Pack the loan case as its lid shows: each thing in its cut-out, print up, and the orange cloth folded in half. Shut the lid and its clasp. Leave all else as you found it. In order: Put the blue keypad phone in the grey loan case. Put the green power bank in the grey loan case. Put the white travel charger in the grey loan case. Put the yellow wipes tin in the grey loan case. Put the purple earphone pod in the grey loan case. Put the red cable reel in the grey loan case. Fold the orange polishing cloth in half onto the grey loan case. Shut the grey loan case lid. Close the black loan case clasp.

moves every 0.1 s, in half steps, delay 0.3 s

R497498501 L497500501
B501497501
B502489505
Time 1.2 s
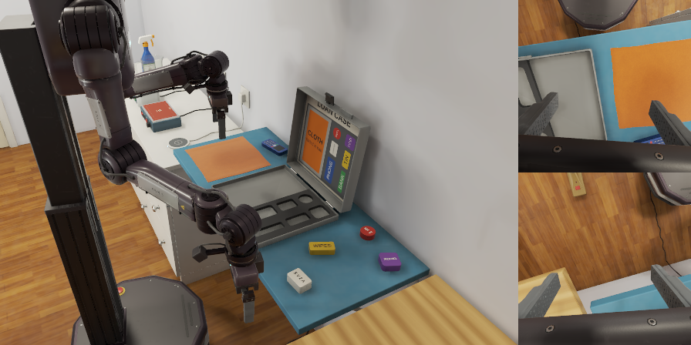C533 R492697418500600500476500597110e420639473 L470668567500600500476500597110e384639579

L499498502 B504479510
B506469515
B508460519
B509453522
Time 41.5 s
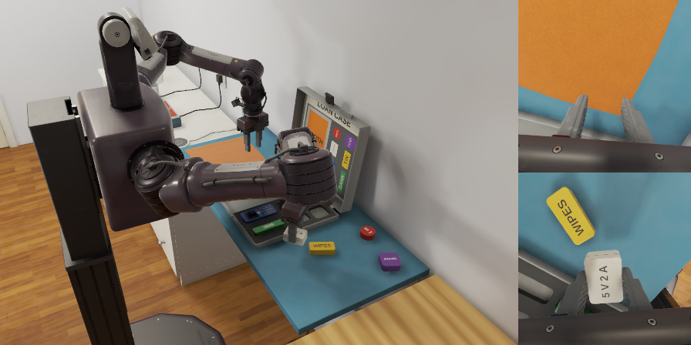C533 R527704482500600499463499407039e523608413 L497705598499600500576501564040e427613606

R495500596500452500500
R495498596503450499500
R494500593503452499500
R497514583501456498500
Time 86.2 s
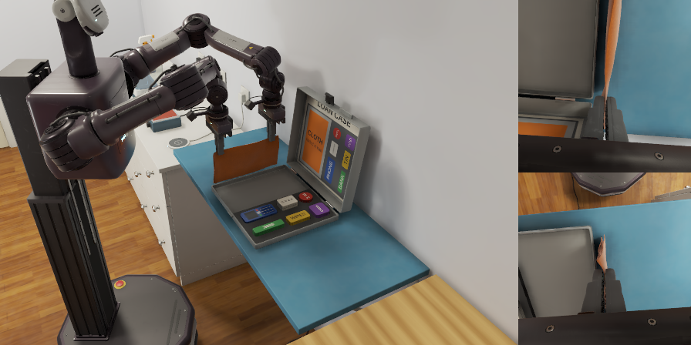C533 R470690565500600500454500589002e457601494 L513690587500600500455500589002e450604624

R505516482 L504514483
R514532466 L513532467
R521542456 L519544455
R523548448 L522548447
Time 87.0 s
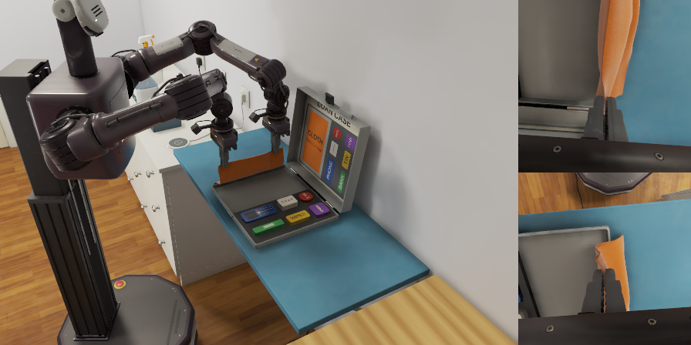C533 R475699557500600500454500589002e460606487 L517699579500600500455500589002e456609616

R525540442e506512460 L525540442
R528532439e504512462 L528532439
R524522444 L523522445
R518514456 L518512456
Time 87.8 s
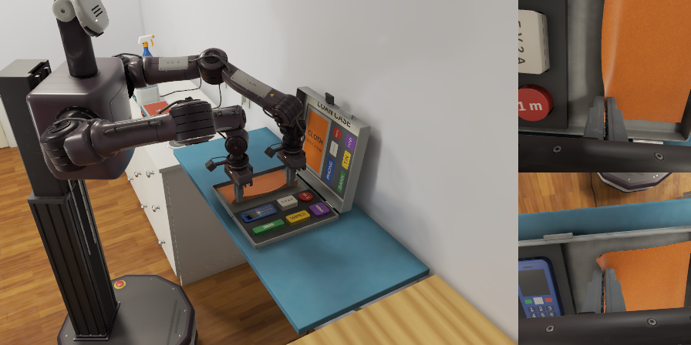C533 R486716533500600500454500589002e463612471 L529716555500600500455500589002e465623588

hold
hold
R501498498
hold
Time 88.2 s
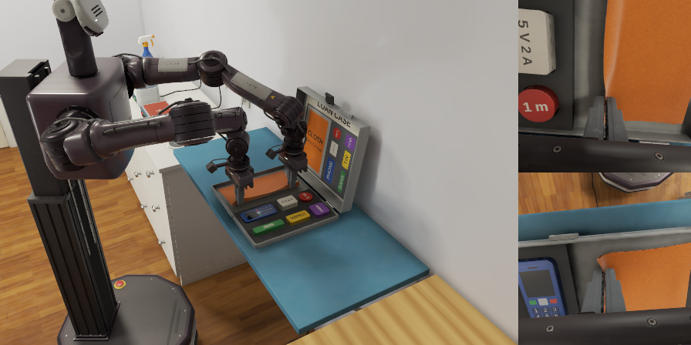C533 R487716533500600500454500589002e463613470 L530716555500600500455500589002e465624587

hold
hold
R497500501500500500520 L496498499500500500520
hold
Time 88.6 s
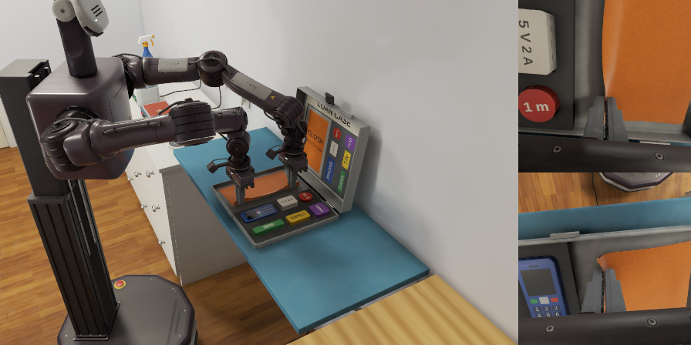C533 R487716533500600500454500589002e463612471 L530716554500600500455500589002e465624587

hold
R498498499
hold
hold
R500490493 L498490496
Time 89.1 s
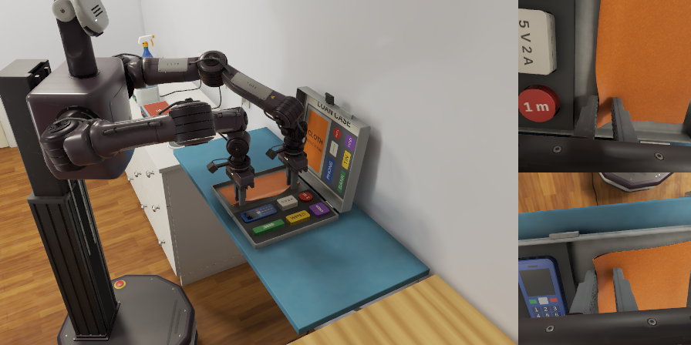C533 R487716533500600500454500589022e463613471 L530716554500600500455500589022e465624587

R505476482 L503476485
R508454481501500498540 L503454485
R510428490503500495540 L495430494
R520412499506500487540e483452476 L475428519500502500540
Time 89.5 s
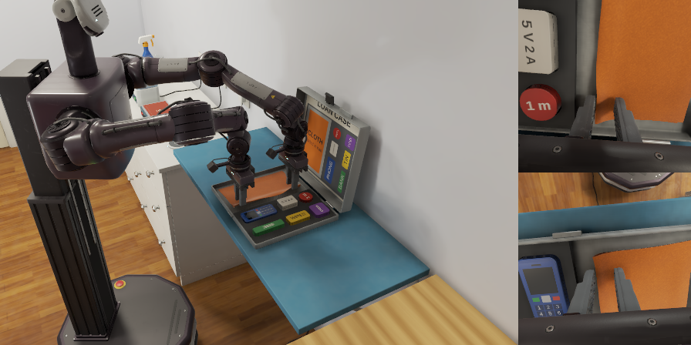C533 R488715532500600500454500589022e463612470 L530715554500600500455500589022e465623586

R536412501509500480540e479452471 L450452551500506500540
R551414504513500475540e478460468 L436476568500510500540
R561416503514500473540 L431492572500512500540
R562418501514500473534 L431498572500512500540e468482592
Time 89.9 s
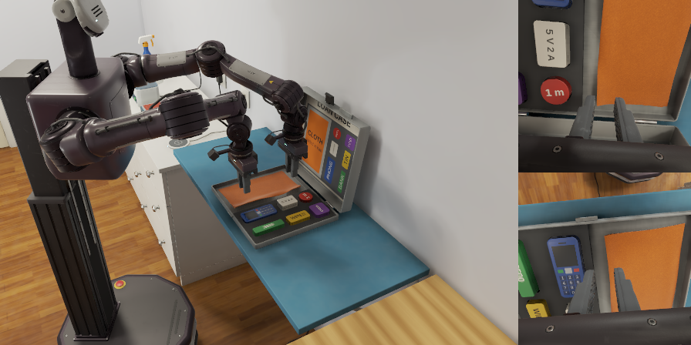C533 R492699529507600504454500589023e460604464 L528701555500600500456500590022e464616589

R563420500513500475500 L431500569501512503540e464490584
R562418499514500473500 L431498569501512503540e460496579
R563416500514500473500 L432500570500512500540e455498576
R563416500514500473500 L431500572500512500530e450500573
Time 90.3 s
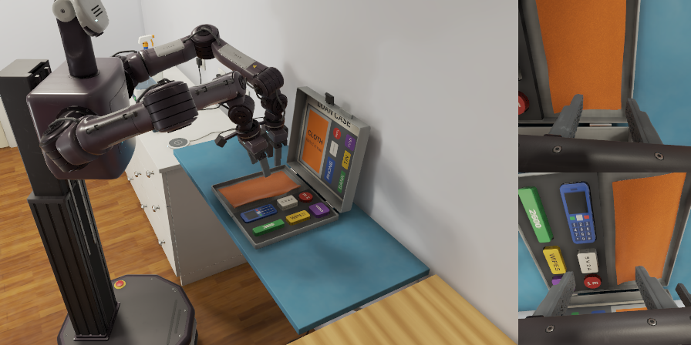C533 R506680530527595514454500589078e455596457 L513700571501600500464500593058e458610613

R562418499514500473500 L431498572502512501500e446502567
R562418499514500473500 L434500568502512501500e444506561
R562416499514500473500 L438500562499512502500e441508557
R562414499514500473500 L448498551499510502500
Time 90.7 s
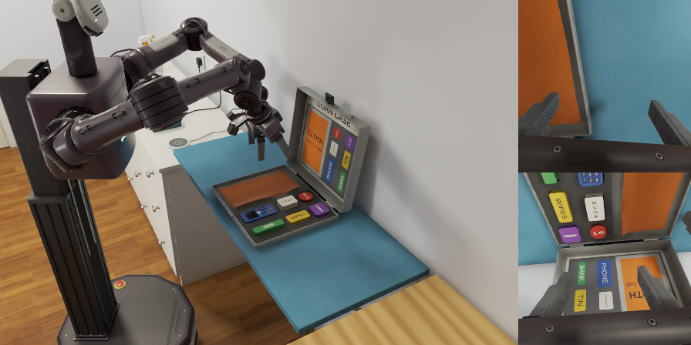C533 R520662531545586524454500589078e451591451 L498700587501600500473500596110e446610632

R562414499514500473500 L461498536502508501500
R565422501514500473500 L476500520
R575430503514500473500e506504509 L491498506
R578454510511500476500e516510523 L497498501
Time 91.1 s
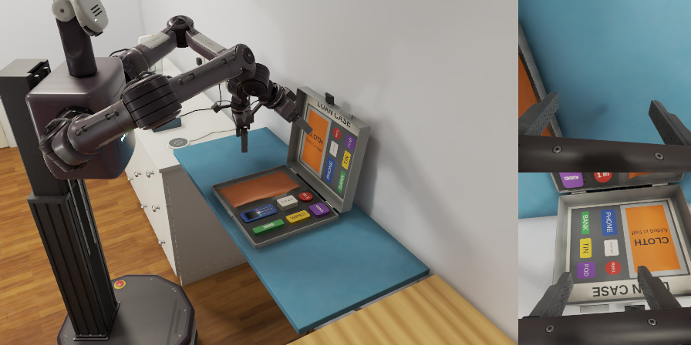C533 R534643531561572532454500589078e449589448 L486700600500600500481500598110e433611646

R573488521507500486500e528520541
R561514525e530524548
R540520520
R518516510501500498500
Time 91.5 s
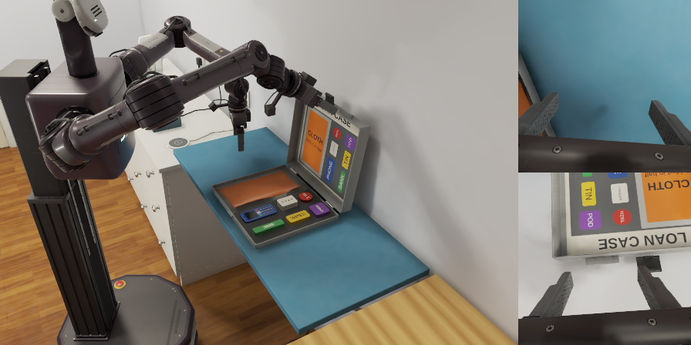C533 R551631533573557538454500589078e450590449 L484700602500600500482500598110e430612648

R504506501
hold
hold
hold
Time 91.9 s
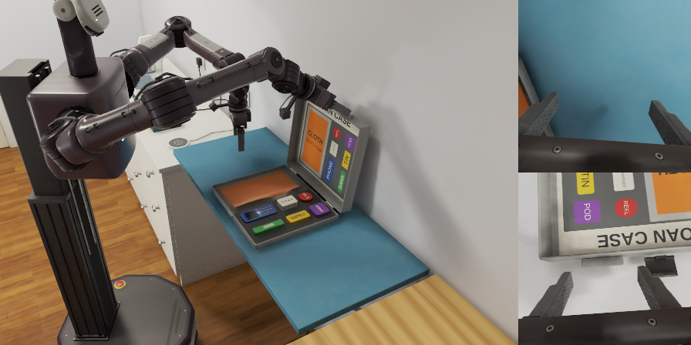C533 R560635537573556538454500589078e454594457 L484700602500600500482500598110e430612648

hold
hold
R495500497 L498498499
hold
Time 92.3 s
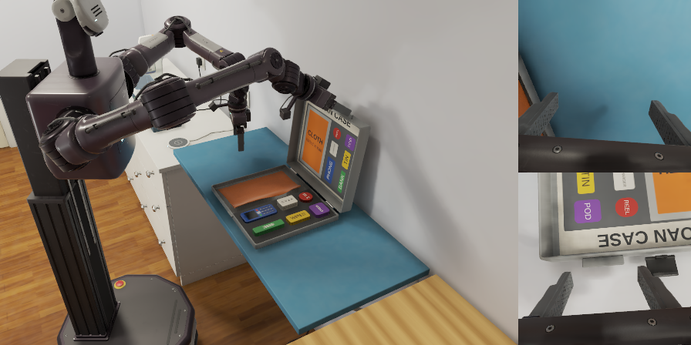C533 R560634537574556538454500589078e455594457 L484700602500600500482500598110e430612648

hold
hold
R511510505
R524520511
R526522511
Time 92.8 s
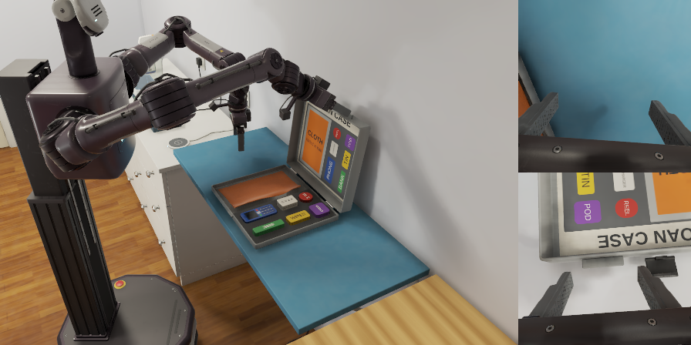C533 R560635537574556538454500589078e455594457 L484700602500600500482500598110e430612648

R522514508500500500478
R511506502
R500502500
hold
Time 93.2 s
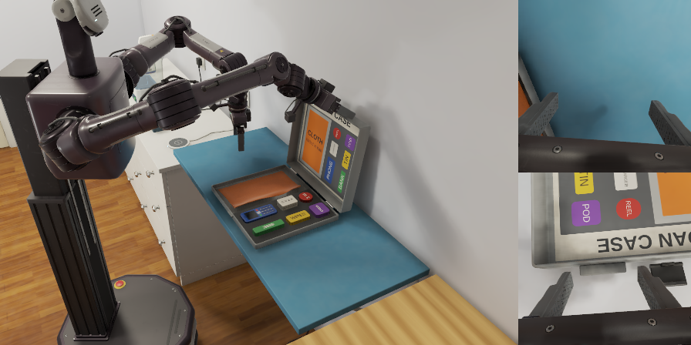C533 R564638539573556538454500589078e457597461 L484700602500600500482500598110e430612648

R497498498
hold
hold
hold
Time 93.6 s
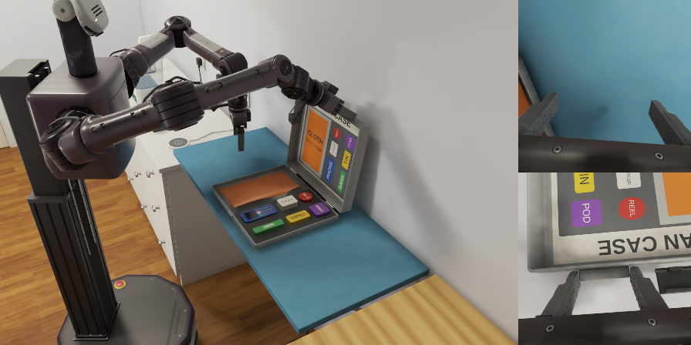C533 R566640540574556538454500589060e458598463 L484700602500600500482499598110e430612648

R481496492500500500500
R464494482
R443494470498500503500e481482458 L497498498
R427494465498500506500e474476450
R419500459497500505500
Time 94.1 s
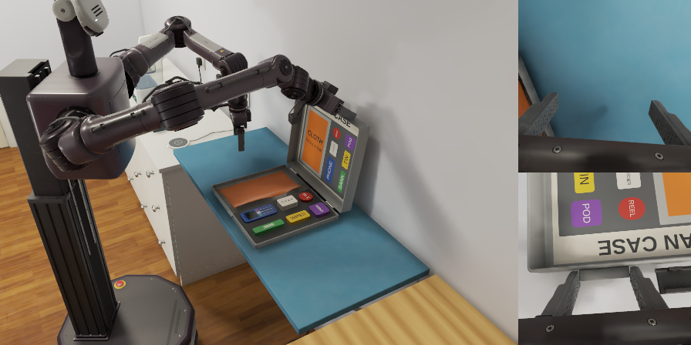C533 R565640539574556538454500589060e457598461 L484700602500600500482500598110e430612648

R413506457497500505500
R411514456497498505500
R411520456497498505500e464498439
R413528457495498507500e463500445
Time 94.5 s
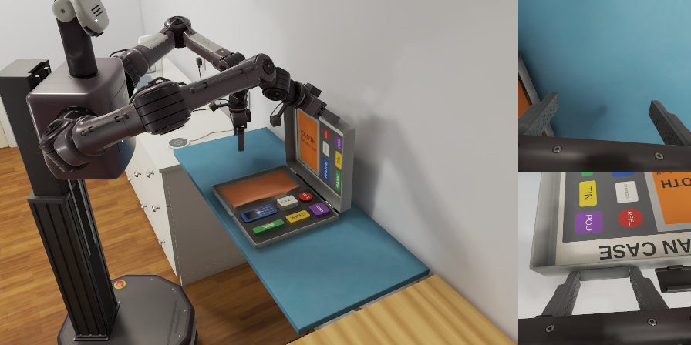C533 R551639532573558537455500589060e451594449 L484700602500600500482500598110e430612648

R416534457495500507500e466508447
R417542458495500507500e467514448
R421546460497500505500e468518454
R426552463497500505500e471522458
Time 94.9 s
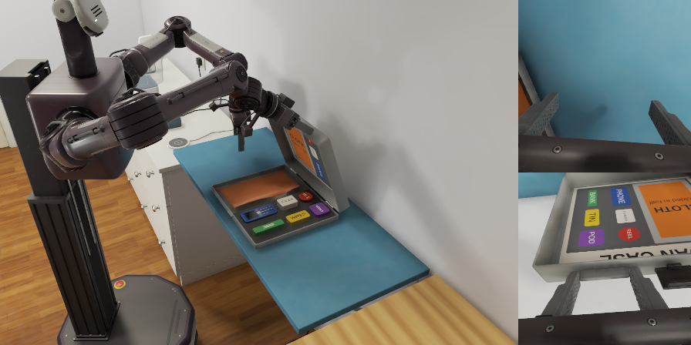C533 R532644522570561536454500589060e443593434 L484700602500600500482500598110e430612648

R430558464497500505500e474524463
R432564465497500508500e478528465
R437570469495500507500e481532468
R442576472497500505500e483536471
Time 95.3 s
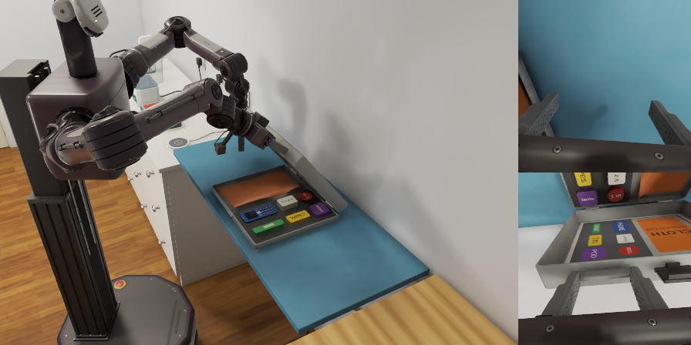C533 R515654513568565535454500589060e435597422 L484700602500600500482500598110e430612648

R446580473498500506500e485538475
R451584476498500506500e489538478
R459586479497500505500e494538484
R464590482497500505500e495554482
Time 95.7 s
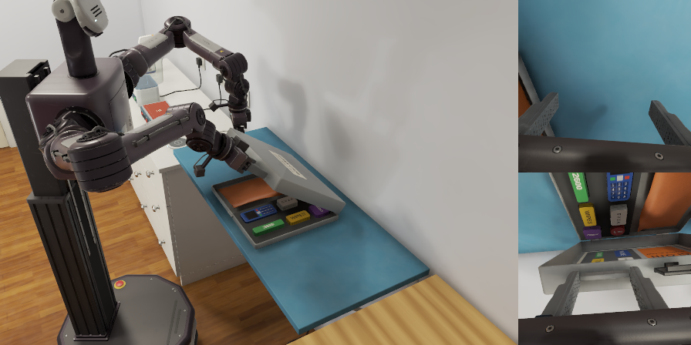C533 R501670506565568533455500589060e430604415 L484700602500600500482499598110e430612648

R470590484498500506500e494558484
R476584489498500506500e498548492
R484574491e502550494
R489558495498500503500e506538499
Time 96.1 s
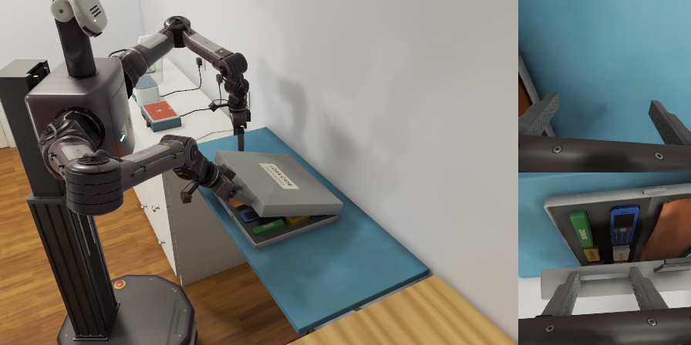C533 R492690501563571532455500589060e428615410 L484700602500600501482499598110e430612648

R493542495498500503500
R496526499
R497514498e504510501
R498506499e500512500
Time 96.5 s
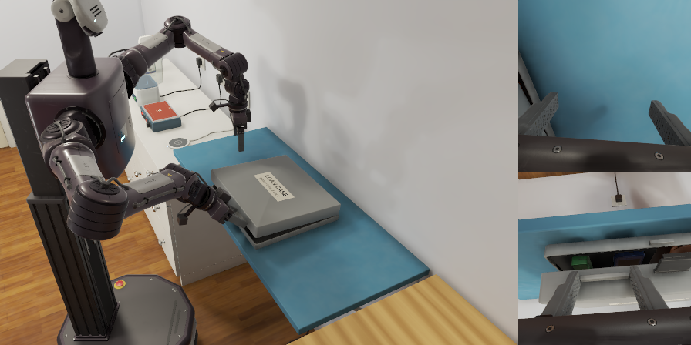C533 R488707500561573531454500589060e427625409 L484700602500600501482499598110e430612648

R498504499499500502500e500514500
R498502499
R498502499
hold
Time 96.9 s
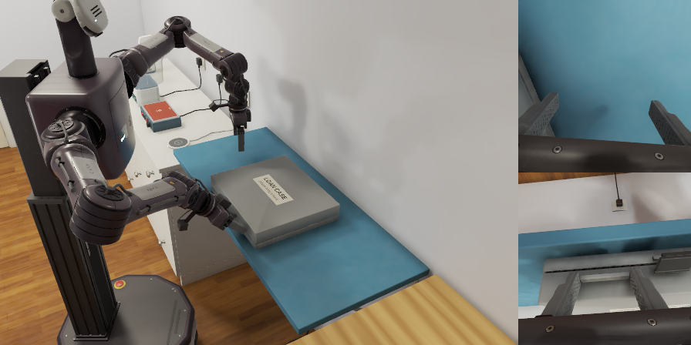C533 R488711499560574531454500589060e428628409 L484700602500600501482499598110e430612648

hold
R498500499500500500510
R498500499500500500509
hold
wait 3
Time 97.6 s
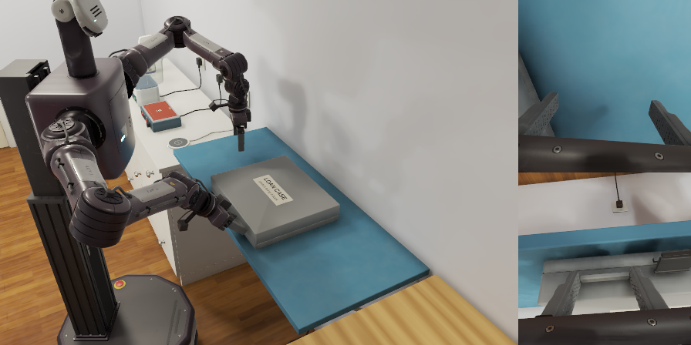C533 R488712499560574530454500589060e428629409 L484700602500600500482500598110e430612648

R494492501499500502500
R489482498498500506500
R483478503495500511460
R477482513489500519460
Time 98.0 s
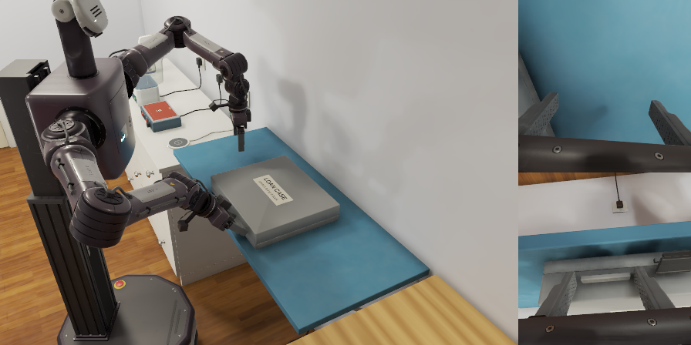C533 R488712499560574530454500589069e428629409 L484700602500600501482499598110e430612648

R471490524486500527461
R470496530485500529500
R468502532485500529500
R467502531485500529500e563472570
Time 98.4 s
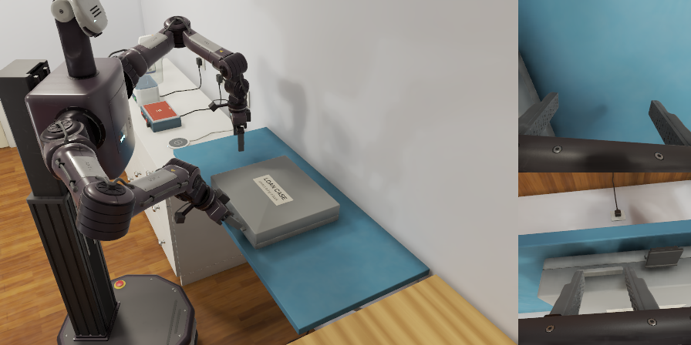C533 R484708500553581527454500589040e432625411 L484700601500600501482499598110e430612648

R467502531485500529500e556474570
R467502531485500529500
R473506525487500523500
R480510518491500516500
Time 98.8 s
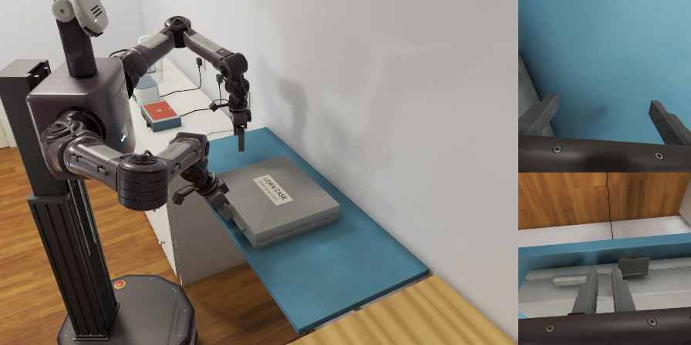C533 R478708507534592518454500589016e447619425 L484700602500600501482499598110e430612648

R486510510496500509500
hold
R496500499
hold
